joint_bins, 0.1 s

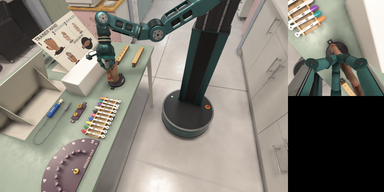R joints 56 57 61 36 -106 96, 452 -468 1036, 3 -23 -97, -79 -60 11, 0, tips 0 -6 152, 8 4 152, -6 4 152. Torso joints 701. Base. Camera 917 9 1556, -54 -30 -79, -41 91 -7

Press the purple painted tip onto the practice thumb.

128 128 129 128 127 129 18 128 128 128 128 128 128 128 128 128 128 128 128 128
